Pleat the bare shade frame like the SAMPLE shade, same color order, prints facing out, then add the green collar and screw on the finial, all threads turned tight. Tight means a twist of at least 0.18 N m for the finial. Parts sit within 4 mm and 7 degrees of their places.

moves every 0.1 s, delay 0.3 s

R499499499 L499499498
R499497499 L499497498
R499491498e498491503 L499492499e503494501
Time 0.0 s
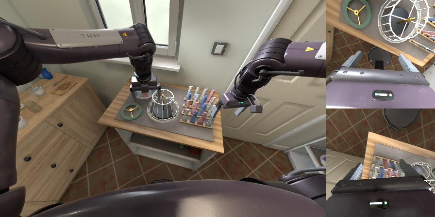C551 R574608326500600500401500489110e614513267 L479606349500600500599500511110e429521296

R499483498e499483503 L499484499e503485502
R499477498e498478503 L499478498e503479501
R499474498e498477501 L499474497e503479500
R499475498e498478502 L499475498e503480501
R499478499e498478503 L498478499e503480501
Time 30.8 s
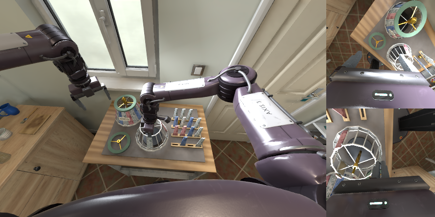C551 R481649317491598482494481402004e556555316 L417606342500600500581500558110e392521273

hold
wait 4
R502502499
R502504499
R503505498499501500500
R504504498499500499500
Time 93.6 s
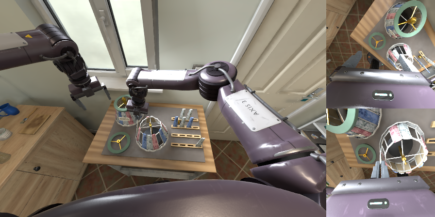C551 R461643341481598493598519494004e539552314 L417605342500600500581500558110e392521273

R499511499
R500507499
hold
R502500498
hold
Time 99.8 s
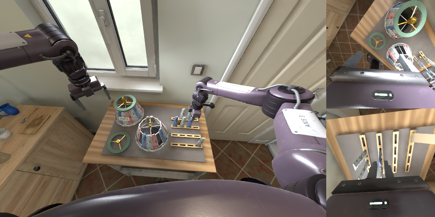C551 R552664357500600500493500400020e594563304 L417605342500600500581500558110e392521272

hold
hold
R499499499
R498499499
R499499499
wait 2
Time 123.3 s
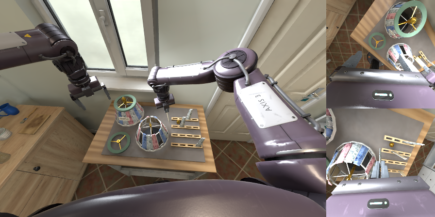C551 R504644357517598505591482536004e546542314 L417605342500600500581500558110e392521272

R484502490498490498500
R491507494499496500500
R499511498
R504512500
R504511500
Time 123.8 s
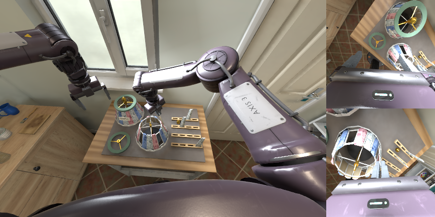C551 R494645352520598506574481564004e536542312 L418605342500600500581500558110e393521273

R503507499
hold
R501500499
hold
hold
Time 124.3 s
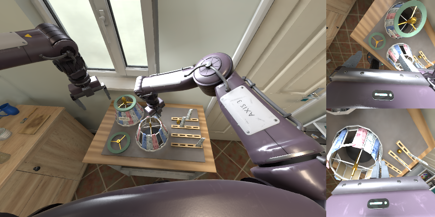C551 R494650352519598506574481564004e536545312 L417605342500600500581500558110e392521272

hold
hold
R503499499
hold
R502499499
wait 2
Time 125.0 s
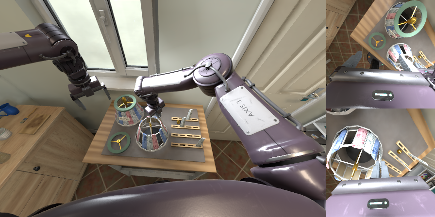C551 R494650353519598506574481564004e536545312 L417605342500600500581500558110e392521273

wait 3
R502501499501500499500
R502504500
R501505501
R500505501501499500500
R503504496504499501500
R505504491507499502500
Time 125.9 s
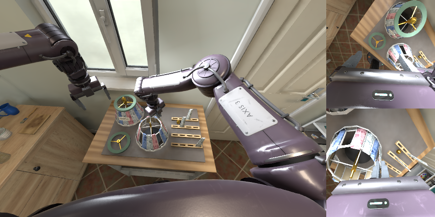C551 R494651354520598507574480564004e535546312 L417605342500600500581500558110e392521273

R503505489507499500500
R500505490506499497500
R499503494504499498500
hold
R501500499
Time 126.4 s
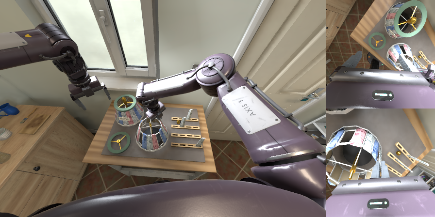C551 R494655350521596517573473563004e536546313 L417605342500600500581500558110e392521273

hold
R502499499500500500516
hold
hold
hold
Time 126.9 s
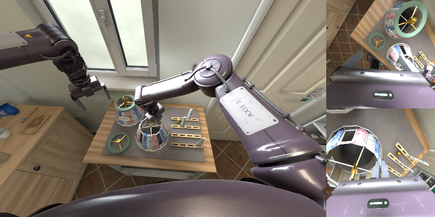C551 R494655350521596519572472563004e536546313 L418605342500600500581500558110e392521273

R501498498
R500493497
R501487497
R509488501
R519492506499498500500
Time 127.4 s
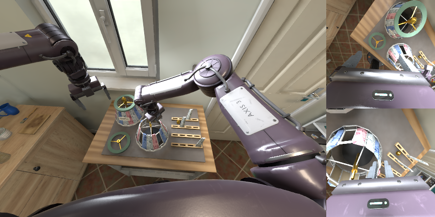C551 R494654350521596519572472563020e536545313 L417605342500600500581500558110e392521273

R534497513496492501500
R547500519494486502500
R554503522492480503500e547503505
R556504523490476504500e551510502
R556505524490474504500e546514499
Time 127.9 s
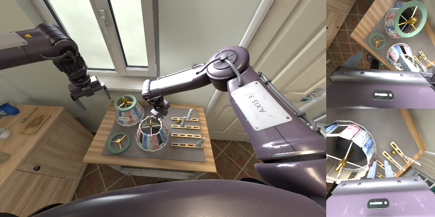C551 R508650355518597516565476573020e550540315 L418605342500600500581500558110e393521273

R554505523491474505500e538518497
R552505522493475505500e529519496
R550506520494477505500e520518497
R543506517496483504500e509515499
R534508514498490502500e499514502
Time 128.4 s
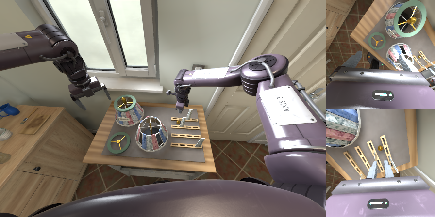C551 R537654369505600504525495597020e573548313 L417606342500600500581500558110e392521272

R522512509499495501500
R512515504
R505515501500499500500
R501513499
R500508498
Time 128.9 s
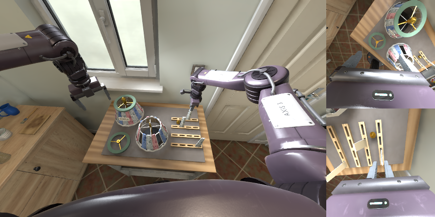C551 R553660376500600500507500600020e576554313 L417605342500600500581500558110e391521272

hold
hold
hold
hold
R500499498
R499499498
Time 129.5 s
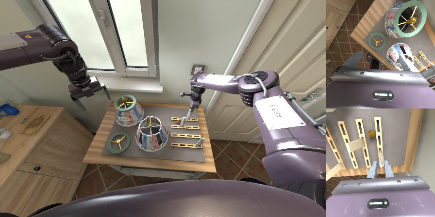C551 R553664376500600500507500600020e574557313 L417605342500600500581500558110e392521272

hold
R500499497
hold
hold
R500499498500500500480
hold
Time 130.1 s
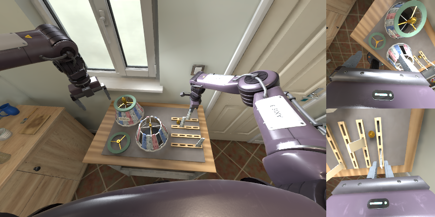C551 R553664376500600500507500600020e574557313 L417605342500600500581500558110e392521272

hold
hold
hold
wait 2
R501498498
R501496498
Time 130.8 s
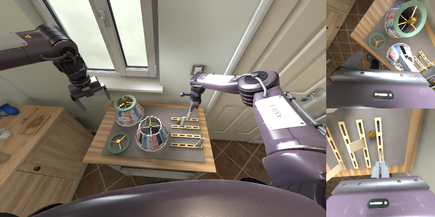C551 R553664376500600500507500600004e574557313 L417605342500600500581500558110e392521272

R500490498
R499482498
R492474500500502500500
R482471500500506500500
R464474501501516501500
R451479501501526502500
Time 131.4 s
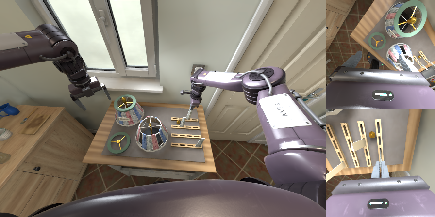C551 R551657376500600500508500600004e575553313 L417605342500600500581500558110e392521272

R451486499500533503500
R457490498500537504500
R462493497500538504500
R464494495500538504500
R464494495500538504500
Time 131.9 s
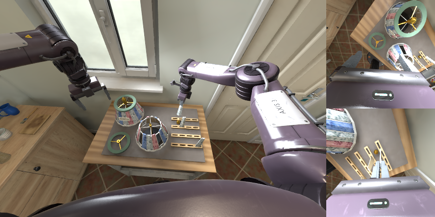C551 R529647377496600502555501583004e567552315 L417606342500600500581500558110e392521272

R463494494499538505500
R462495492498538505500
R462496490497538505500
R463496489497538505500
R465496487497538505500
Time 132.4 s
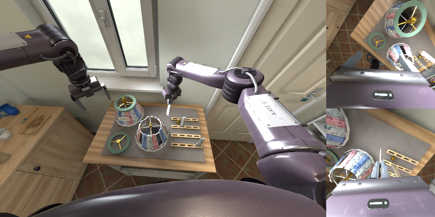C551 R507644375490599505596508525004e559557315 L417605342500600500581500558110e392521272

R465496485497538506500
R464496481496537506500
R464497477496534506500
R463498473496530505500
R470499473497522503500
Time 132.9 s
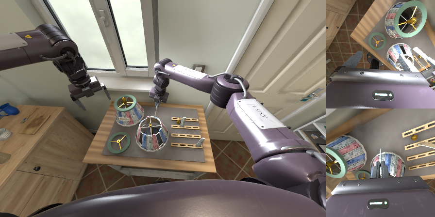C551 R486642368484598508588517455004e552562315 L417605342500600500581500558110e392521272

R477501475498513502500
R485505480499506502500
R491508486500502501500
R496511493
R499513498
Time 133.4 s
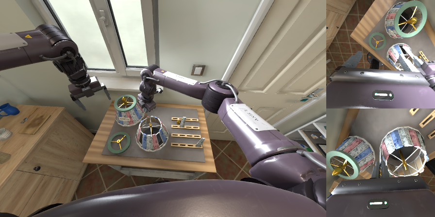C551 R471643356482598509565519426004e548567314 L418606342500600500581500558110e393521273

R500512501
R500509501
R500505499
hold
hold
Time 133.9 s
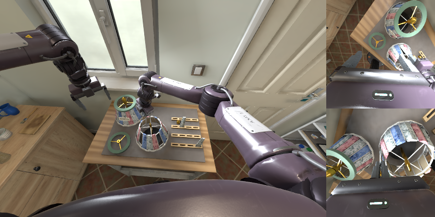C551 R469650355482598509565519426004e545570313 L417606342500600500581500558110e392521273

hold
hold
hold
R502499499
R503499499
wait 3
